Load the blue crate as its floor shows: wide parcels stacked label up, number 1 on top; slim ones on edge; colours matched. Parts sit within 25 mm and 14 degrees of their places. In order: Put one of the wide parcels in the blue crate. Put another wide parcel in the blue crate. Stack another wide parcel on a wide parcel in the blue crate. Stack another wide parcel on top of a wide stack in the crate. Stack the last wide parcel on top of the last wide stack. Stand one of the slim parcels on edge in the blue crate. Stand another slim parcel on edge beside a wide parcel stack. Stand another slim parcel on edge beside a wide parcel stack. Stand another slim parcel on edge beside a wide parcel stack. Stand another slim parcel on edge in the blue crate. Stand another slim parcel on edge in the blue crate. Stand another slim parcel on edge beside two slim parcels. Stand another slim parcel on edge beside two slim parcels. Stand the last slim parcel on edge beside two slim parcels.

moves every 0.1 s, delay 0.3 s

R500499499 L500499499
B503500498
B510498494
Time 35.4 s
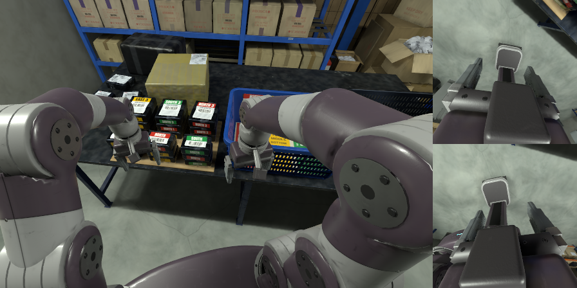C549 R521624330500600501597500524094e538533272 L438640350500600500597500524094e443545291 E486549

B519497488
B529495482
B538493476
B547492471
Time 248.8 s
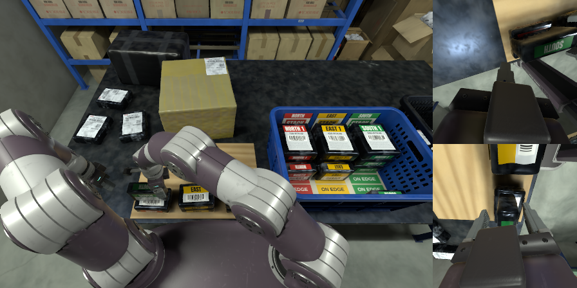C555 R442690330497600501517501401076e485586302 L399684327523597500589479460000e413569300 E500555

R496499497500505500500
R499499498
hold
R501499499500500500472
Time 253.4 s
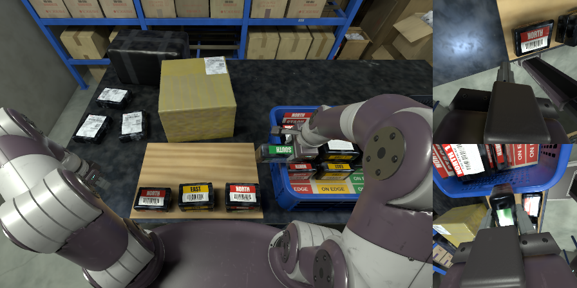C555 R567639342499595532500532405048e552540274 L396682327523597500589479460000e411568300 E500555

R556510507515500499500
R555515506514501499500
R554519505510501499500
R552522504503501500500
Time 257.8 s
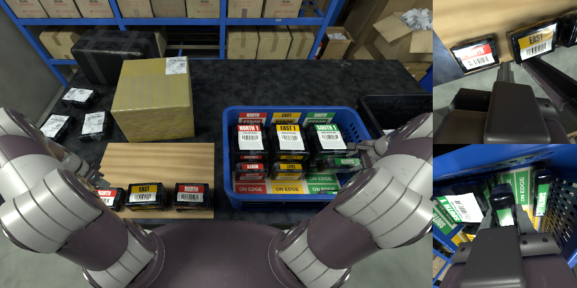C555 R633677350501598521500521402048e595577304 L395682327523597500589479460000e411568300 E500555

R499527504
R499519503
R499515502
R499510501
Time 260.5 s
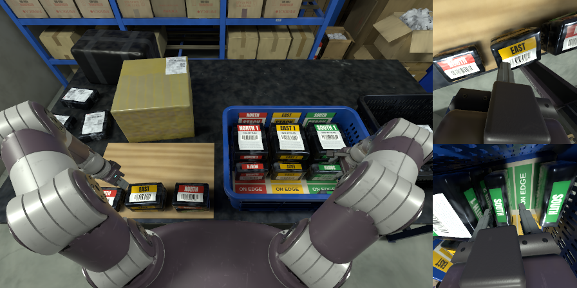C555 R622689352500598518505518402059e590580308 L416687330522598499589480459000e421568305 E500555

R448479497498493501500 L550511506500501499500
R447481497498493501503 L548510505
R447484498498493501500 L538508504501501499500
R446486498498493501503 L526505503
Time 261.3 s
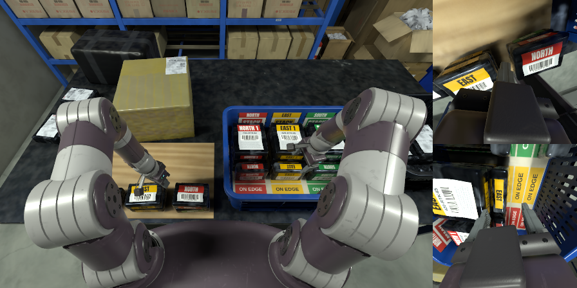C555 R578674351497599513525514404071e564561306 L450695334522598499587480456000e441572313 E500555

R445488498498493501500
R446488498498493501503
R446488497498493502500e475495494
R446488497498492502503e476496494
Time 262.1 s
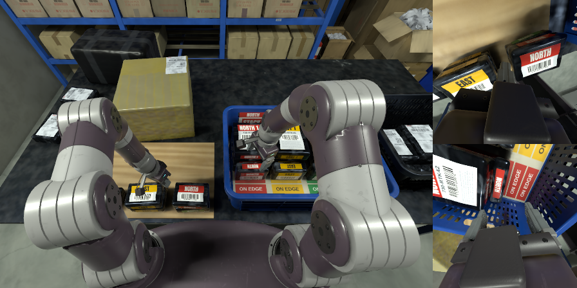C555 R532664349494600507545509411084e542553302 L450695334523597499587479456000e441572313 E500555

R445488498498493502500
R447491498498493502500
R452504498499493502500
R459521498499494501503
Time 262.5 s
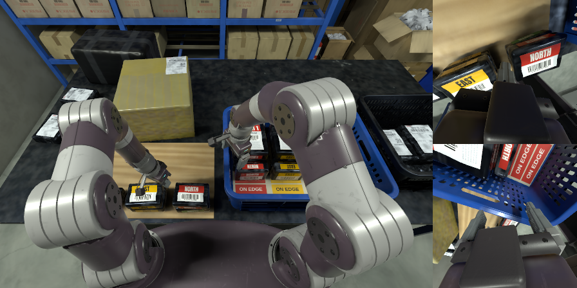C555 R509659349493600504553507416091e532553301 L450695334523597499587479456000e441572312 E500555

R472538498499496501500
R485549499
R493553499
R496551498501499501500
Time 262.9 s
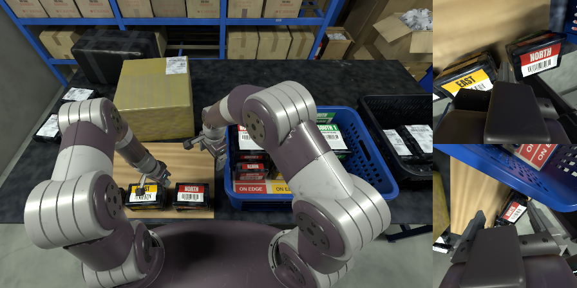C555 R492667348493600501560505420094e521561306 L450695334523597499587479456000e442572313 E500555

R497541498
R498530498
R499516499500500501500
hold
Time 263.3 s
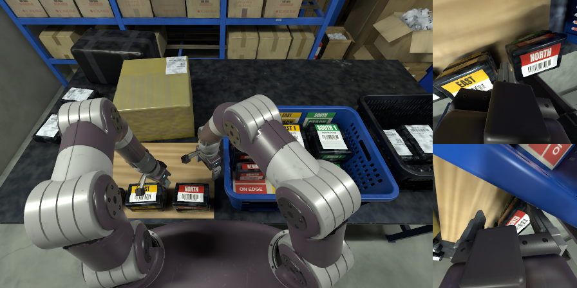C555 R489688348492600501561505421094e515574313 L450695334523597499587479456000e441572312 E500555

hold
hold
hold
hold
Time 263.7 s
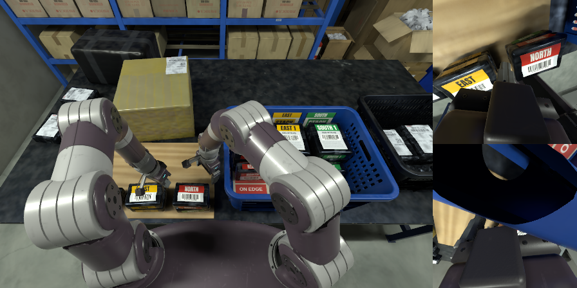C555 R489692348491600500561506421094e515578315 L450695334523597499587479456000e441572312 E500555

R502499499
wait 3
R498509498 L502508499
R496519496 L504518499500501501500
R497524497 L503523499
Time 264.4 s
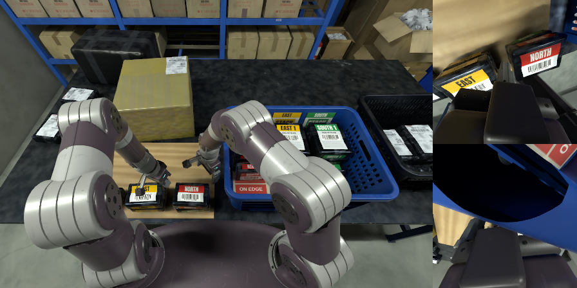C555 R489692348491600500561506421094e515577315 L450695334523597499587479456000e441572312 E500555

R498524498 L502523499
R499519499 L503519499
R499512499 L503512499
R497506499 L504505499
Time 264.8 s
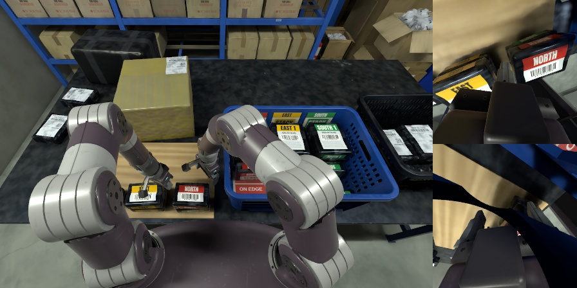C555 R488700347492600500561505421094e512585317 L451703334522598499587480455000e442581315 E500555

R497502499 L505501498
R498499499
hold
hold
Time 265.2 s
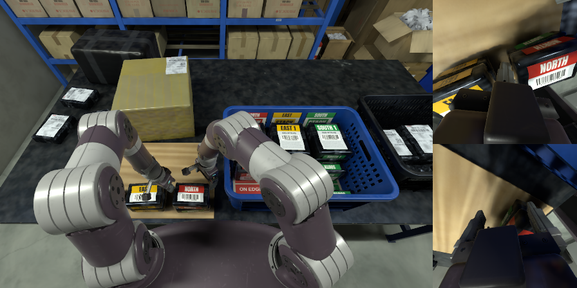C555 R486706347491600500561505421094e511588318 L452708334522598499587480455000e443584316 E500555

hold
R499486500 L502487499
R499473500 L502474499
R499466499 L503467498
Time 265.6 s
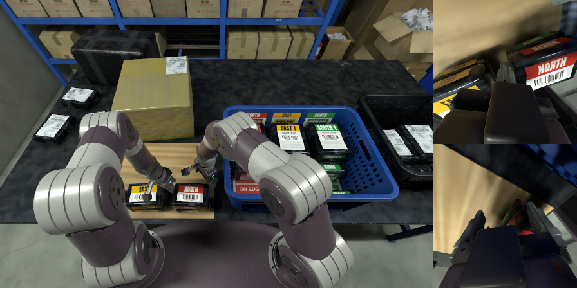C555 R486706347492600500561505421094e511588317 L453708334522598499587480455000e443584316 E500555

R499467497 L503467495
R498470493 L503471490
R498475488 L502476486
R498483488 L502484486
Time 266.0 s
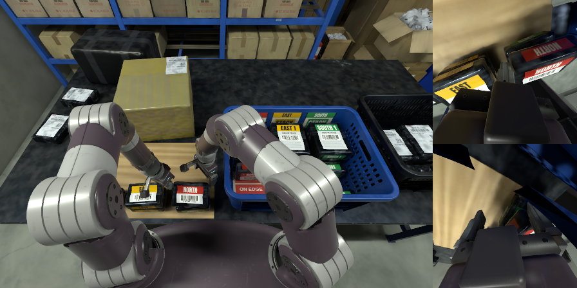C555 R486694346492600500562505422094e513579314 L453696334521598500587481455000e444573312 E500555

R499490491 L502492489
R499496495 L501497493
R500498497
L501499497
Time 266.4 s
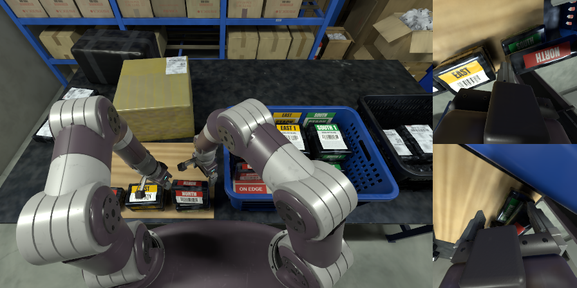C555 R486687342492600501562506422094e514572310 L452689329521598500587481455000e444566307 E500555

R501499498 L500499497
R503499497 L498499497
R505499497 L497499498
R504499499 L498499499
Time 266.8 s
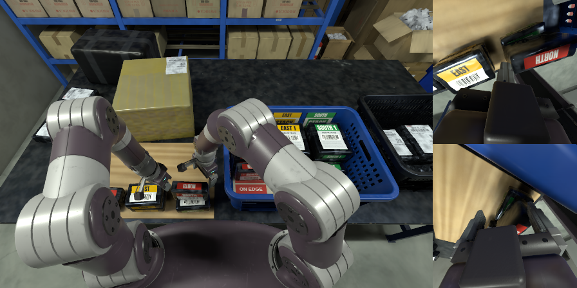C555 R486687341491600501561506421094e514572310 L452689328522598499587480455000e444566307 E500555

hold
hold
hold
R503500493500505499500 L495496499
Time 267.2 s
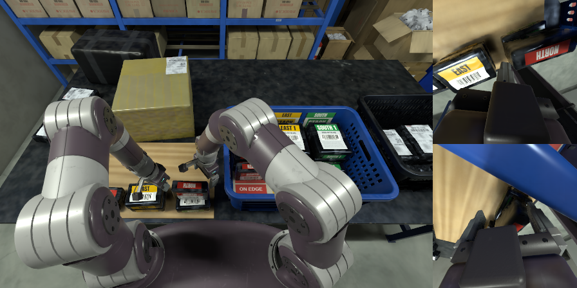C555 R487687341491600500561506421094e514572310 L451689328522598499587480455000e443566307 E500555

R505501487500511498500 L490493499
R506502482500515498500 L486490498
R506503480500517498494 L485489499
R500503484499518498500 L488490500
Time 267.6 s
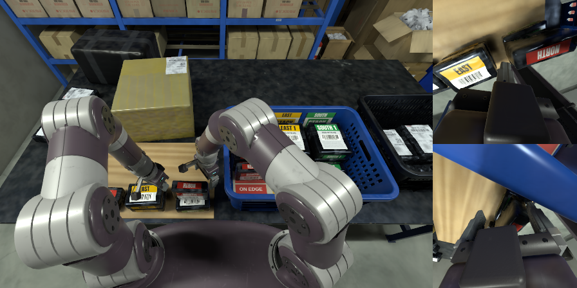C555 R488687339493600501555505416094e514571309 L449688328522598499587480455000e441565306 E500555

R493502490499518498490 L492493500
R489502493499518498500 L494495499
R487502493499518498493 L494495499
R487502494499518498500 L494495499
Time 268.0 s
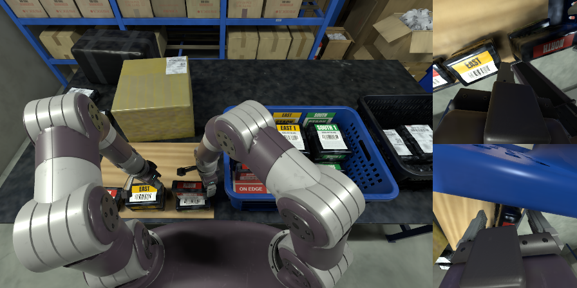C555 R488689333496600501531503405082e511570306 L443684329522597499587480455000e438562305 E500555

R487502494499517498497 L495495499
R490502495500514498500 L496496499
R493501497500510499500 L498497499
L500498499
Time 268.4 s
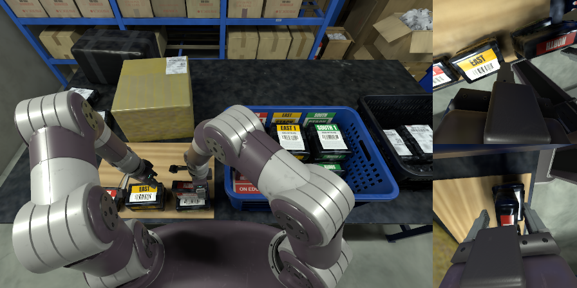C555 R482690330500600500506500400072e507572305 L441682329522598499587480455000e437561304 E500555

R500499499500501500500
R501499499 L501499499
R500499499500500500472
hold
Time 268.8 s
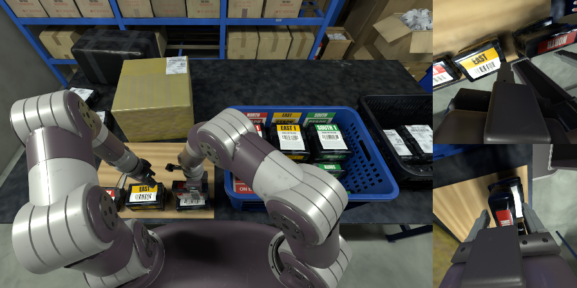C555 R480690330501600500496500400072e505573305 L440682329522598499587480455000e437561303 E500555

R501499499
hold
hold
R501499499500500501495
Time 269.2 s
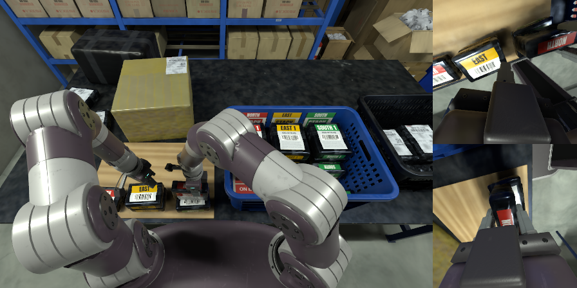C555 R480690330501600500496500400048e505573305 L440682329522598499587480455000e437561303 E500555

hold
R501499499
hold
R501497499501500500500
R502483500504500500500
R503466501507500500500
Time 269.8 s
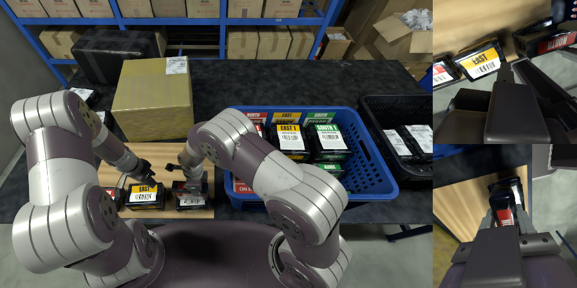C555 R480690330501600500496500400048e505573305 L440682329522598499587480455000e437561303 E500555

R508452502510500500500
R512446502512500500500
R515443502511500500500
R516443502507500499500
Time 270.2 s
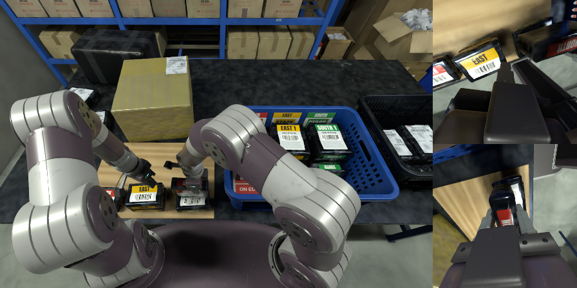C555 R481678330500600509496509401048e510563298 L440682328522598499587480455000e437561303 E500555

R518444502502500499500
R520446501497500500500
R527450499493500500500
R537457498490500500500e527478489 Le500500499
